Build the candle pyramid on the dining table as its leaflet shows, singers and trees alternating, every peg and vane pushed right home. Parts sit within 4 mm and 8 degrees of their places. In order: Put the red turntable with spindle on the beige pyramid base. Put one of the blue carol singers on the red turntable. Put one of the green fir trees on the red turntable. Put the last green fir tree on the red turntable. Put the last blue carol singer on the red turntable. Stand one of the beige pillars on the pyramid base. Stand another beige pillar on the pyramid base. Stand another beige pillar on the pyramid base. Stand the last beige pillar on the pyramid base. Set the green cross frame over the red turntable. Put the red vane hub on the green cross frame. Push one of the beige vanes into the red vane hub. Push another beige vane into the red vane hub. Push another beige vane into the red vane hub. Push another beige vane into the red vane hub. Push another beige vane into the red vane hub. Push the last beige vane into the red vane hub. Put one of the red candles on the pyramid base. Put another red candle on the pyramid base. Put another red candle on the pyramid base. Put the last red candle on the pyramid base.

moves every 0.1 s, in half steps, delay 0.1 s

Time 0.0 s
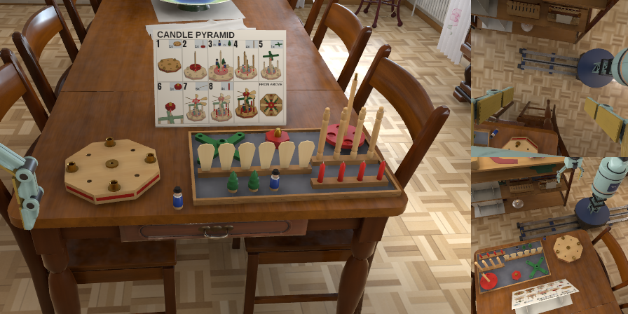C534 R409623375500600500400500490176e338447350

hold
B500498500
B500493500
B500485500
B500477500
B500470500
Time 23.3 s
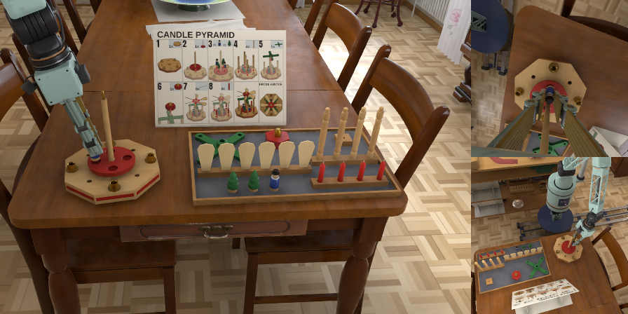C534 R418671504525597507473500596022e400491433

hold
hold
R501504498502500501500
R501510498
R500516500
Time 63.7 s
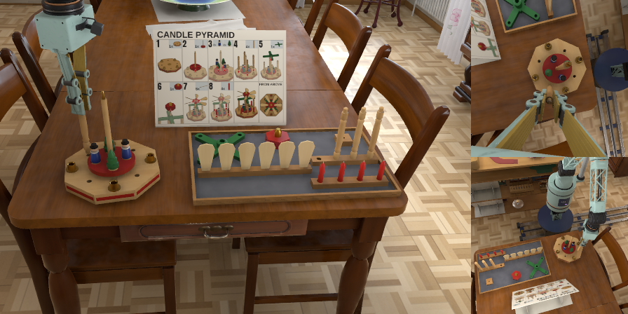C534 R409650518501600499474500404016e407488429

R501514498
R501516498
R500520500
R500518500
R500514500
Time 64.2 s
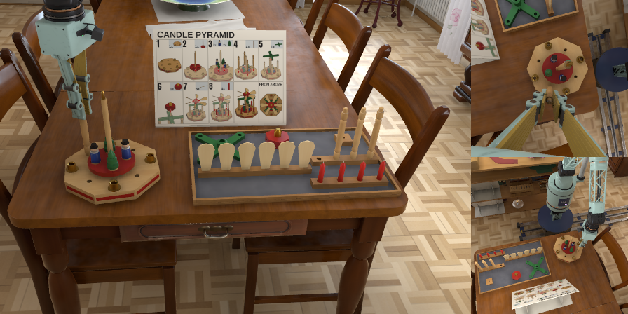C534 R409653517501600500474501404016e407489430

R500510500
hold
hold
R500504500500500500518
R500502500
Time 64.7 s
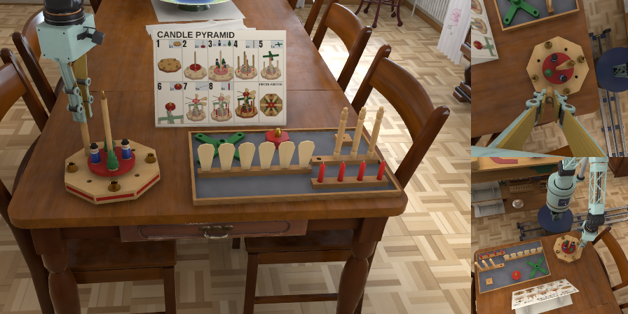C534 R409655517501600500474501404016e407490431

hold
hold
hold
hold
hold
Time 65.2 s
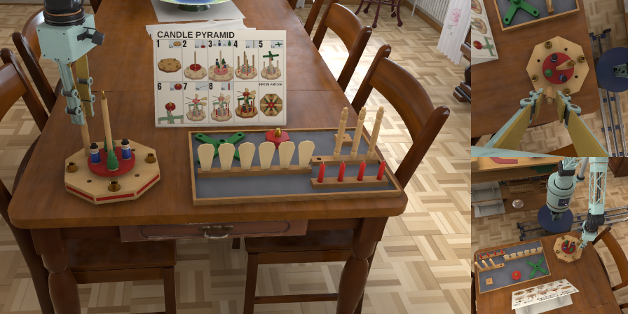C534 R409655517501600501474501404034e407490431

hold
R500484500
R500466500
R500442500
R500430503
R508430503
R523438510
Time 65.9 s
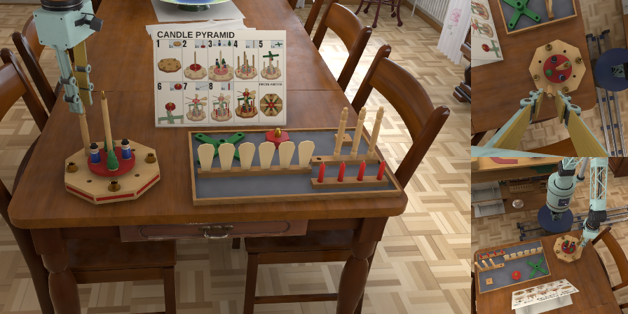C534 R409645517501600501474501404034e407486425

R557448522
R588452531
R615464532
R627474527498498499506
R633484522498496499500
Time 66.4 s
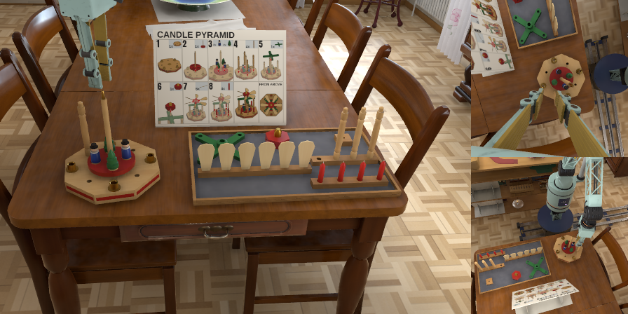C534 R425631523501600501474501403034e414485423

R634488517
R637492514501498498500
R637496511502496497500
R636498509
R636500506501498496500
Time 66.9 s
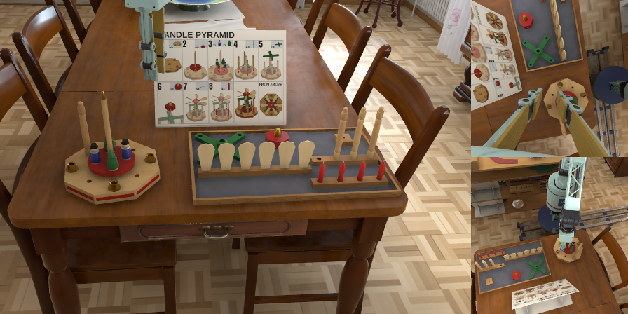C534 R460627528499600500477500403040e431489427

R637502504500496497500
R637502501
R638502500501498496500
R636502499501498496500
R636504499501496496500
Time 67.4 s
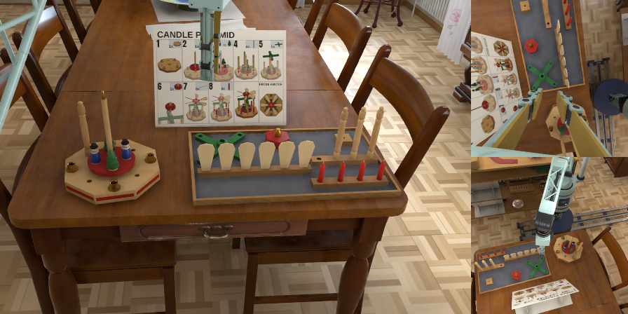C534 R498627530499600500480500402040e453499432

R638506497501496496500
R636508496501496496500
R635508494
R635510494501498496500
R636510493501496496500
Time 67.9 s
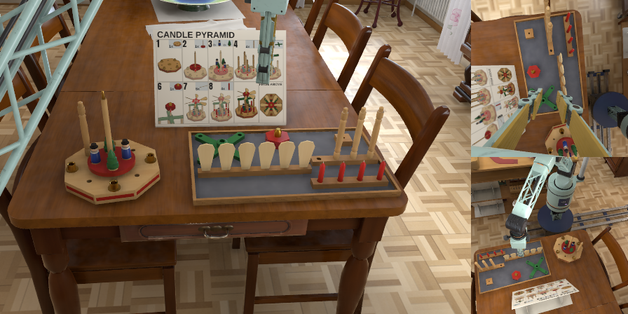C534 R529628529499600500483499401040e469509435

R636514493
R636518493
R634526492
R629532492501500498500
R607542493
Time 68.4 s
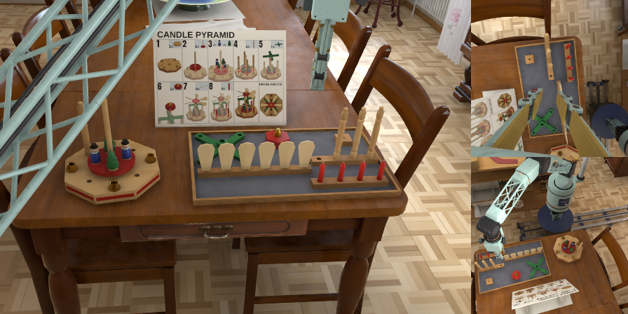C534 R567632528499600499485499401040e494533439

R584550497
R547548499
R522536502
R504518501
R502506501501500496500
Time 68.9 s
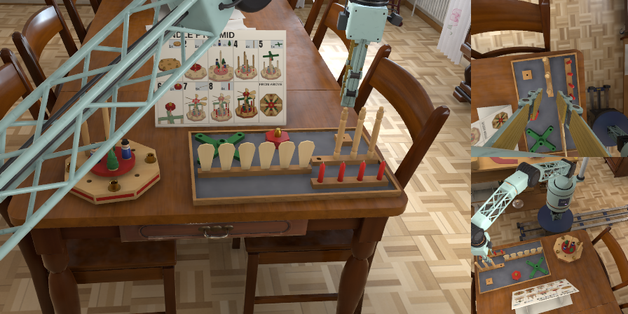C534 R582642527499600500485500401040e503545441

hold
hold
R499512502
R499524502501498498500
R502542501
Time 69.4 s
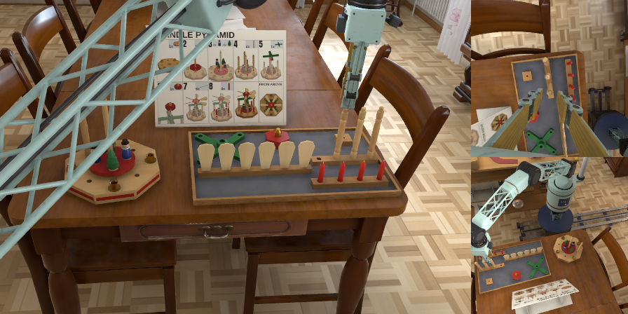C534 R582643527500600500485500401040e502544441

R500552500
R502554501
R500548500
R500532500
R500524500
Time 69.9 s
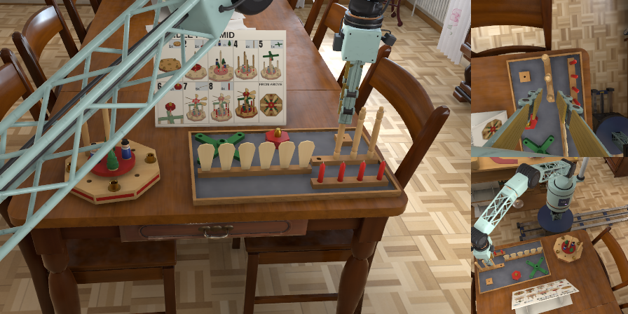C534 R582654527500600500486500401040e503547442

hold
hold
hold
R500500500500500500468
hold
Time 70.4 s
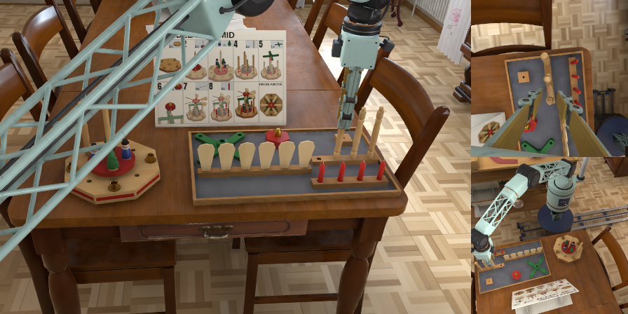C534 R582657527501600500486501401040e503547442

hold
hold
hold
hold
hold
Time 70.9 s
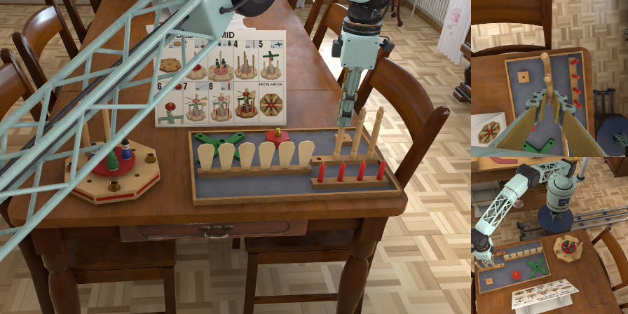C534 R582658527501600500486500401016e503547442

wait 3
R500484500
R498468499
R493448499
R483440502
R453430501
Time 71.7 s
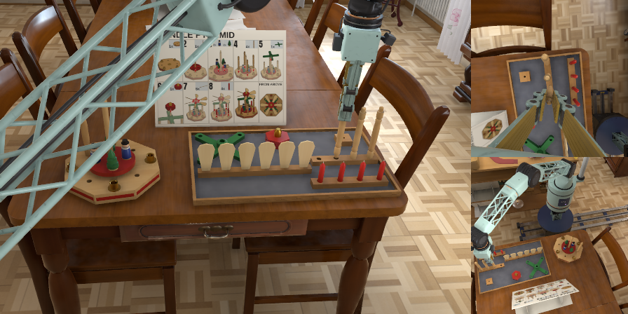C534 R581650527501600501486501401016e501543441

R418426497
R391432490498502499500
R378440483
R372456478498502503500
R372462472496502505500
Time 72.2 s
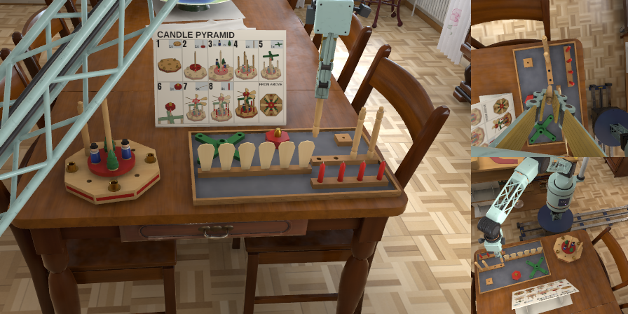C534 R557634525503600502485502401016e481516433

R370470468496504505500
R369474465
R371480464496504505500
R370482461
R369486460498504506500
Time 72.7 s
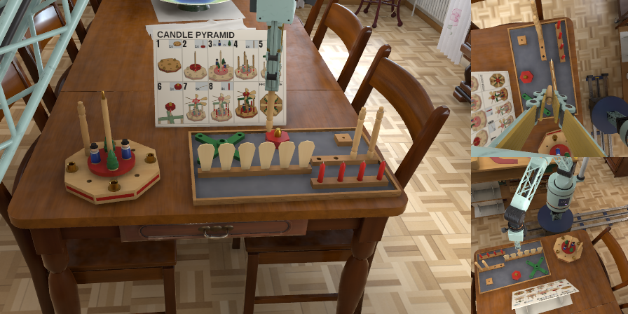C534 R524627515503600501482502402016e460495422

R370490458
R370496458496504505500
R370498458496504505500
R370500458
R370504458499502504500
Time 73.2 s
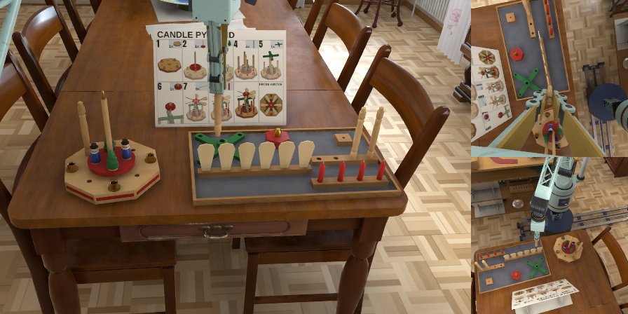C534 R490626504503600501478502402016e440481410

R369508460498504506500
R367512461
R368516464496504505500
R368522467
R370528471499502504500
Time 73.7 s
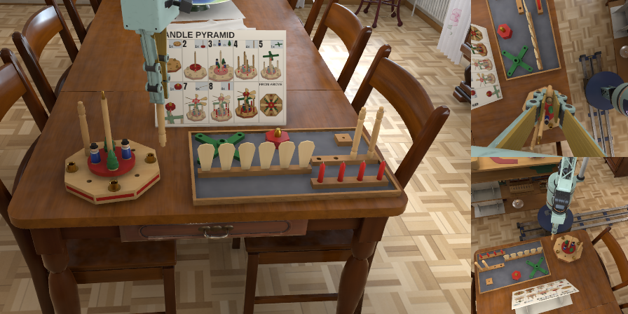C534 R456629493503600501475502403016e424474400

R372534475499502504500
R373544483
R379556491
R400566500
R427566506499500507500
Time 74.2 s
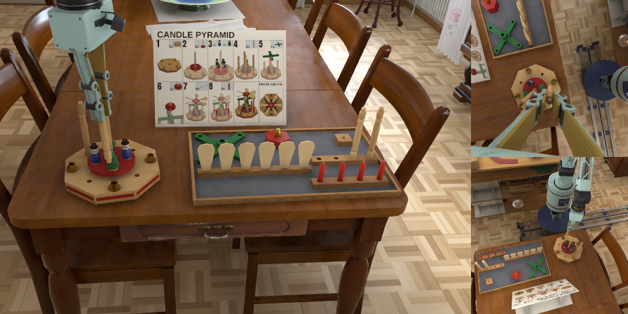C534 R427638488504600501474502403016e413473401

R461554507
R483538505
R496518502
R500508503
R502502501
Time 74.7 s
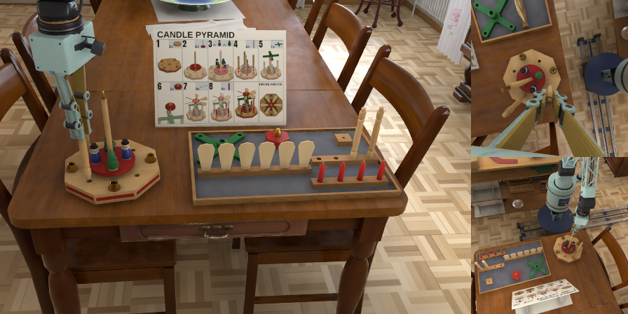C534 R416650488501600501474501403016e410477409

hold
hold
R500504500
R500508500
R502512501
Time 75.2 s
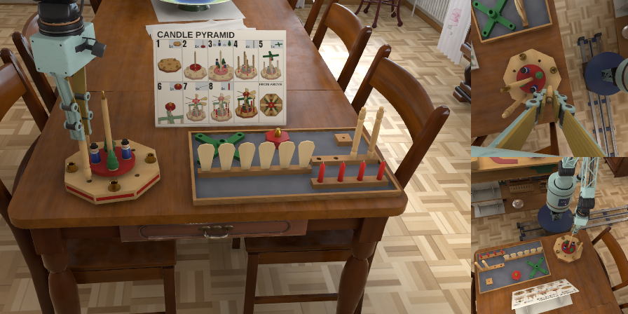C534 R417650488501600501474501403016e410477410

R502516501
R500520500
R500520500
R500514500
R500510500
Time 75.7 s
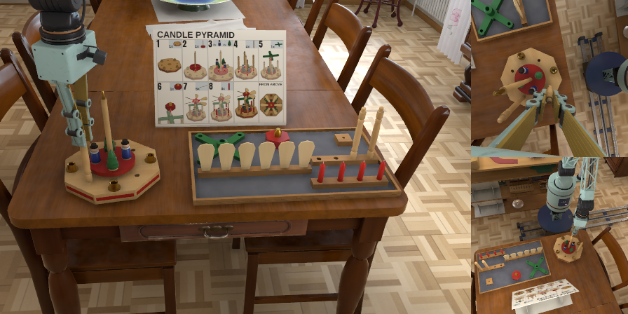C534 R417655488501600501474501403016e411479413

hold
hold
R500504500500500500518
hold
R500502500
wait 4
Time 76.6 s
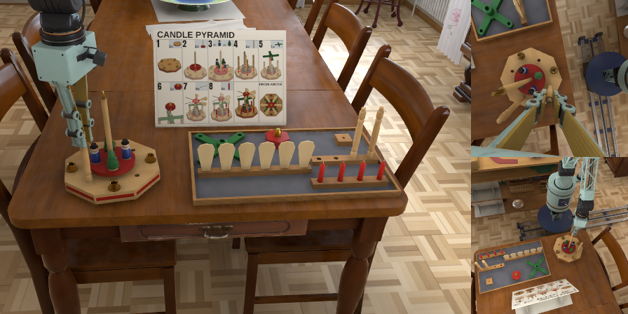C534 R417655488501600501474501403020e411479413

hold
R500484500
R500466500
R500442500
R502428501
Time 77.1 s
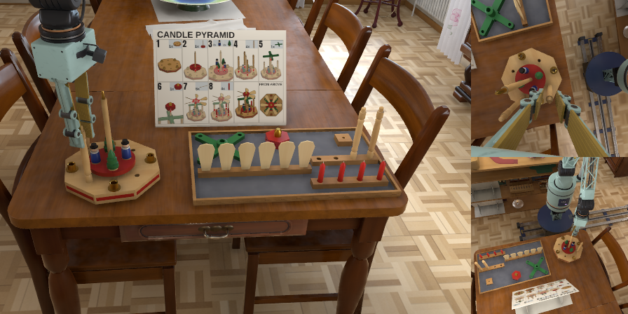C534 R417651488501600501474501403034e410477409

R512426502
R529434505
R564448513
R598456519498500499500
R623468526
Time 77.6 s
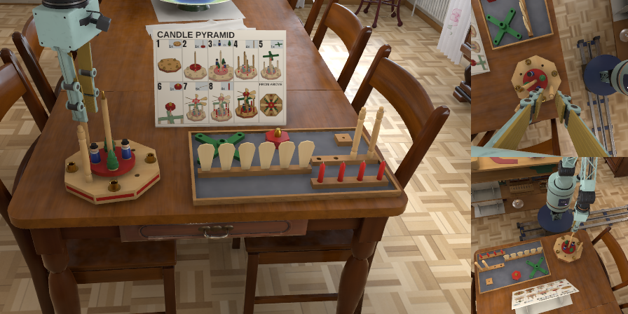C534 R426634490501600502474502403034e414473400

R631478528498498496506
R636488529498498493500
R634494530497498490500
R636496531499498489500
R637498530499496489500
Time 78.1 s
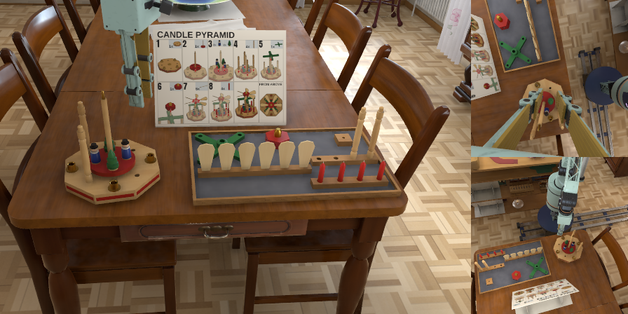C534 R456629497502600500476500403040e426476405

R636500529499496489500
R636502531499496489500
R634500530499498489500
R634502530500498487500
R636504531502498488500
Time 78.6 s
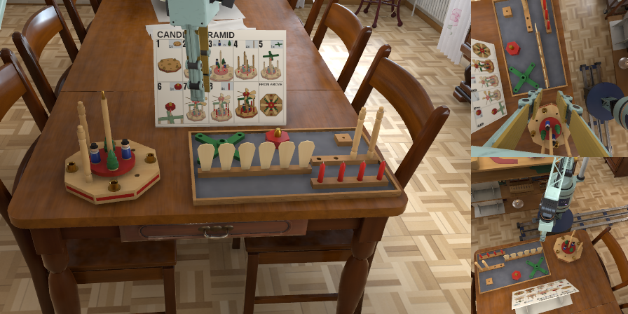C534 R490628505507600498479500402040e441484415

R636504531502496488500
R637504530499496489500
R634506530499496489500
R636508531502496488500
R637508530502496488500
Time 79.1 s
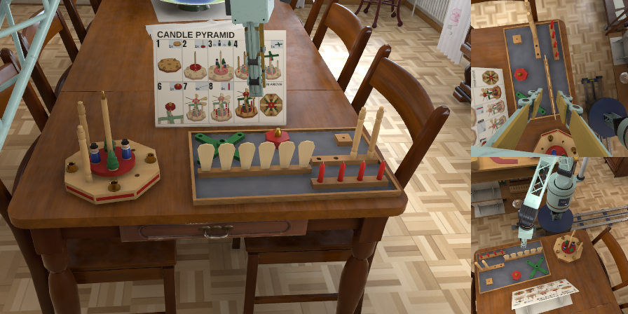C534 R528629515513599497482499402040e462499426

R634508530502498488500
R636510531500498487500
R636512531
R636516529500496490500
R636524529
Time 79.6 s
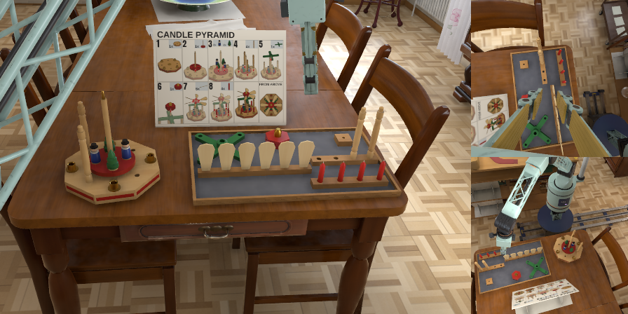C534 R562630523517598496484499401040e481518436

R630530526
R612540523
R587548516
R555544511
R530536504
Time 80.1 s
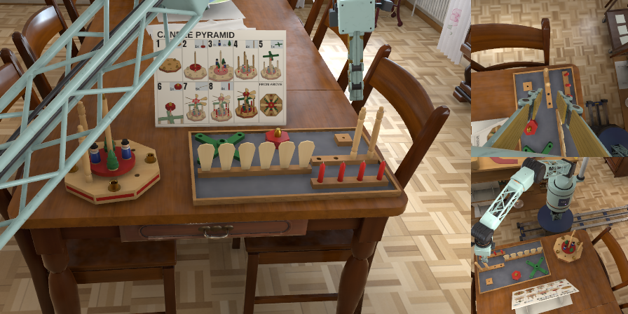C534 R588637528518598496485499401040e496539443

R512516502
hold
R499504502
hold
hold
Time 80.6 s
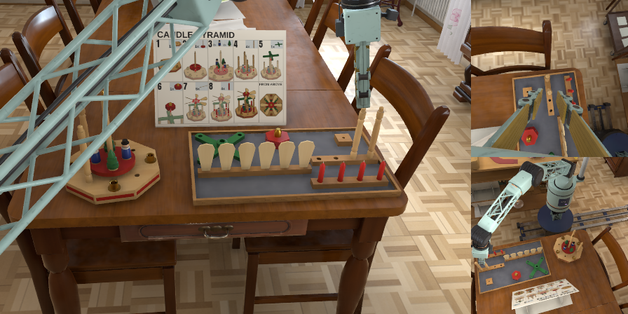C534 R592642529520598497485500401040e498541443

R502510501501500498500
R504522501
R508542499501500498500
R512552497
R512554497
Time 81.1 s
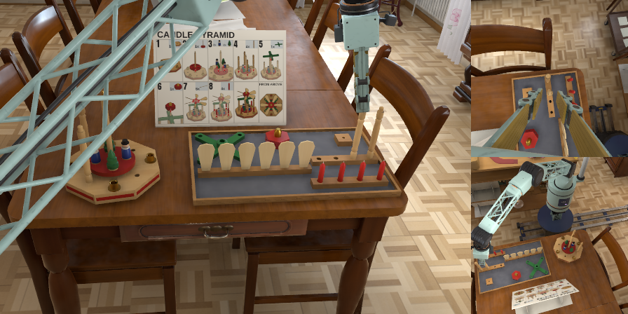C534 R592647529521598497485500401040e498542444

R511548499
R506534499
R506522499
hold
hold
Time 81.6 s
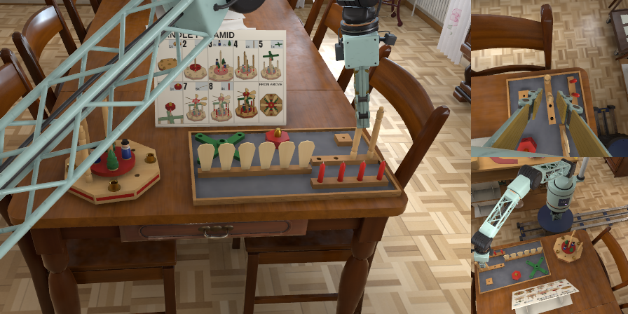C534 R595657528521598497485500401040e501547445

hold
R500500500500500500468
hold
hold
hold
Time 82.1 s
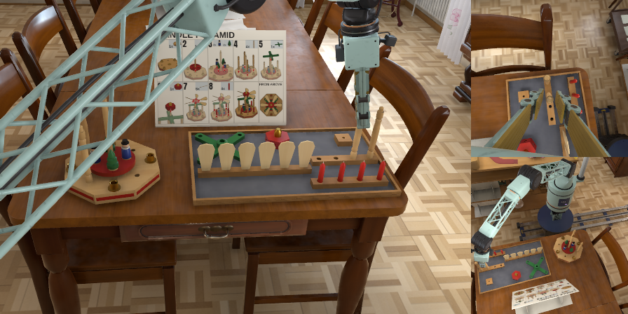C534 R595658528521598497485501401020e501547445

hold
hold
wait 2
R500484500
R497466500
R493446499
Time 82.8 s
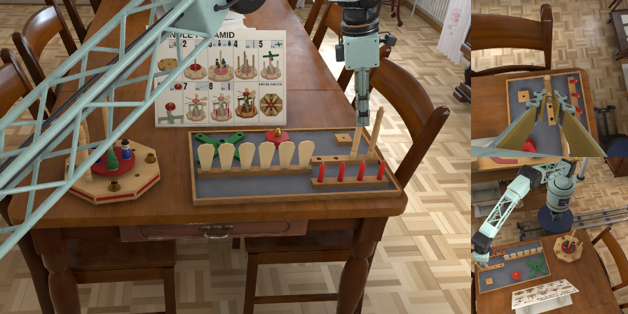C534 R595656528522598497485501401016e500546444

R482442501
R450442501
R416448503
R392456501498502499500
R385466500
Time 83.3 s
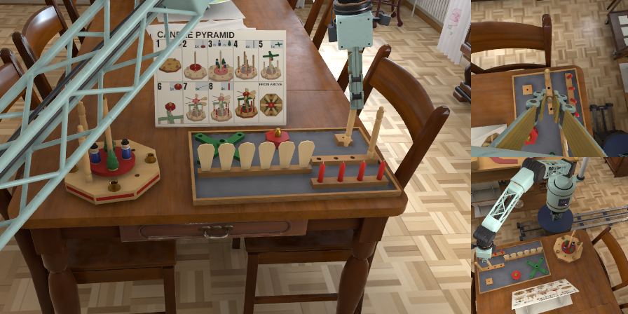C534 R583642529523597498485502401016e489529441

R380478500498504503500
R380484500
R380488500498504506500
R382490501
R382492501496504505500
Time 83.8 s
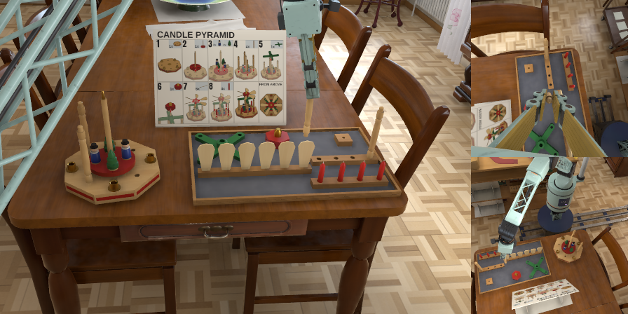C534 R555638528524597498483502401016e473514438

R380494500498504503500
R380496500498504503500
R380496500499504504500
R381498502498504506500
R382498501498504506500
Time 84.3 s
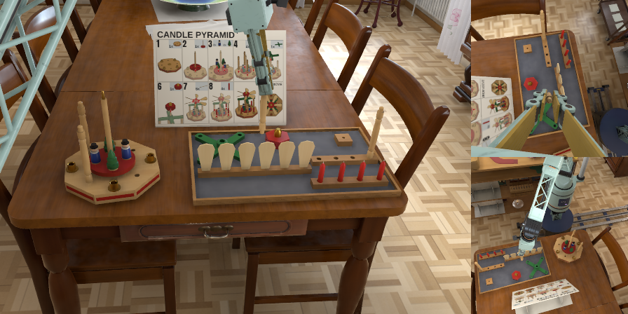C534 R524636527524597497480502402016e455503435

R382500501498504506500
R380500500499504504500
R379504501499504504500
R379504501498504503500
R379506501498504503500
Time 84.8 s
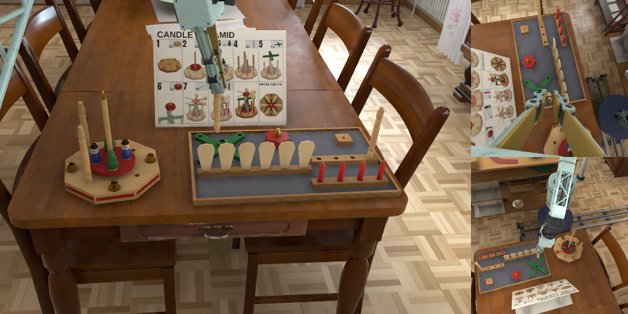C534 R490636526523597497477502403016e436494432

R380506500499504504500
R380510500499504504500
R382514501
R384520502
R386526499
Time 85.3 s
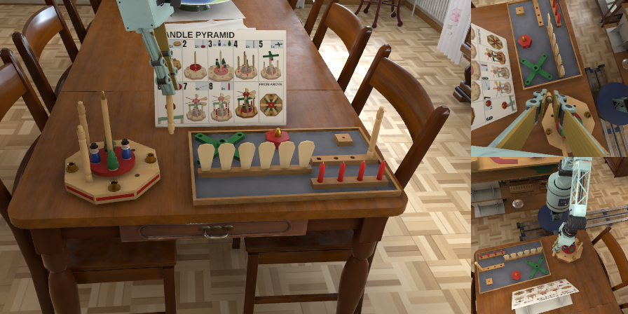C534 R462638526523597496474502403016e424492432

R398538500499502504500
R419546499
R450546501
R478536503
R496520502
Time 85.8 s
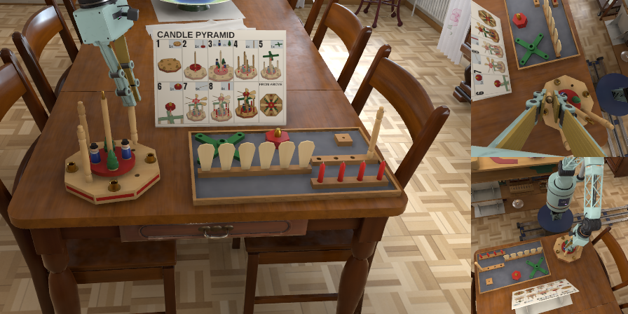C534 R438648525522597495474501404016e412494437

hold
hold
R500500500
hold
R500504500
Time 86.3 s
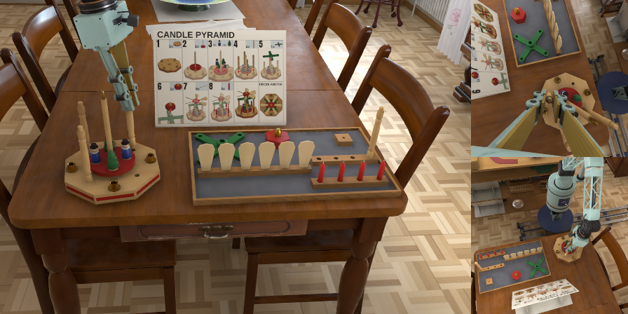C534 R438650525521598495473501404016e413494437

R500508500
R500512500
R498516499
R500518500
R500520500
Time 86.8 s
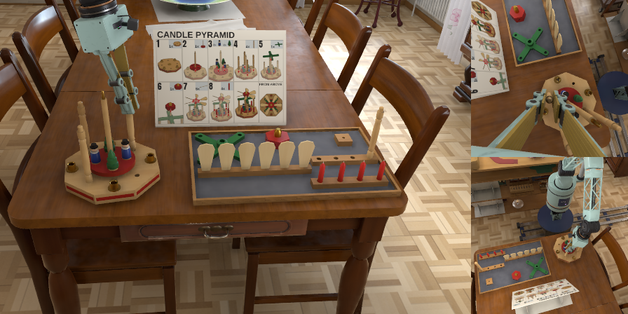C534 R438653525521598495473501404016e413495438

R500516500
R500510500
R500506500
hold
hold
R500504500500500500518
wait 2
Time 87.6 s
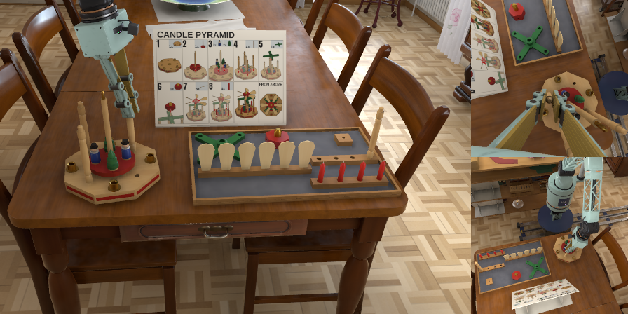C534 R438655525521598495474501404018e413497439

hold
hold
hold
hold
hold
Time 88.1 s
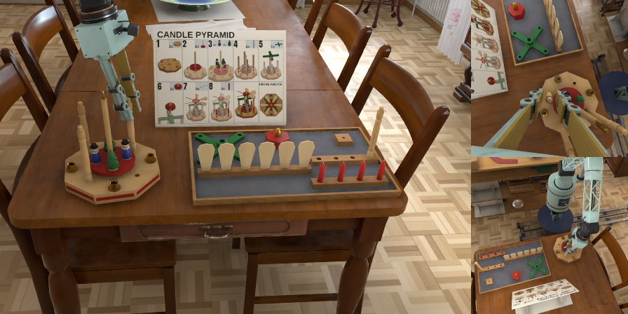C534 R438656525521598495473501404034e413497440

R497482500
R493464502
R488440503
R486430504
R498428503
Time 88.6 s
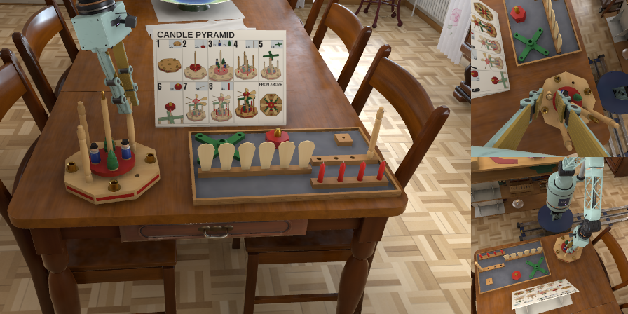C534 R437649525521598495474501404034e412494436

R519436505
R561446507
R597450506
R625464507500498500500
R636474506500498500506
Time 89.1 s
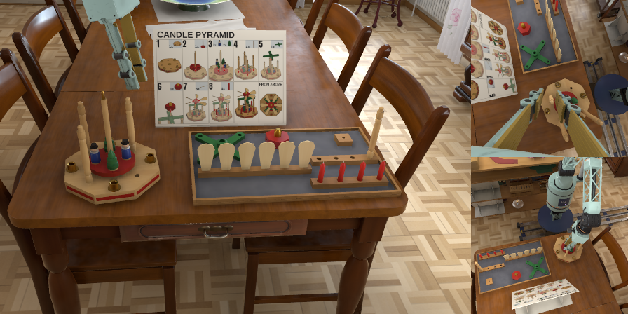C534 R450632527521598495474501404034e420490430

R640484504500496500500
R642490505500496497500
R643492504
R643494504501496496500
R644500502
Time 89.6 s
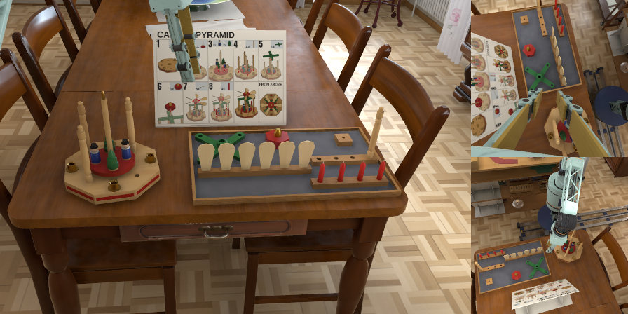C534 R486627529519598495476500403040e438494432

R644500502501496496500
R643502504501496496500
R641504502501496496500
R642506501501496496500
R642506501501496496500
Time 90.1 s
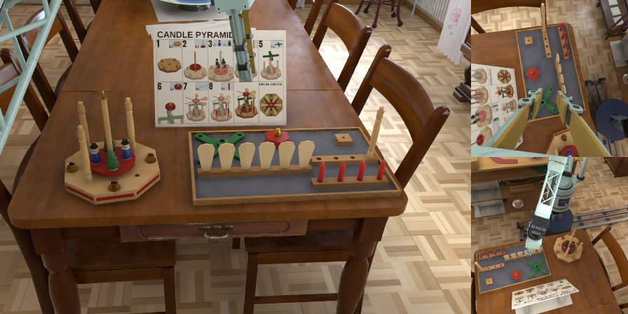C534 R518627530519598496480500402040e453502435

R642508501501496496500
R642510501
R642512501502496494500
R645512500502496494500
R644514499502496494500
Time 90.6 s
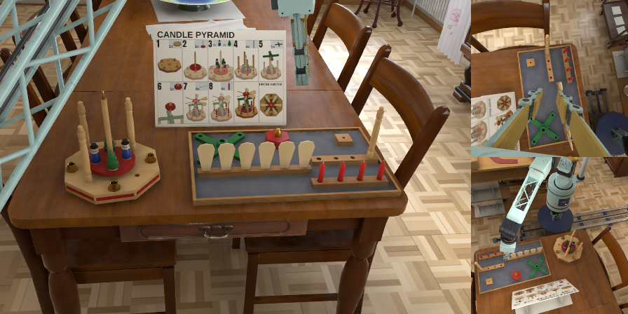C534 R558629531519598496483499401040e479521440

R641518499501496496500
R638524497
R635532497
R618540496
R595548496
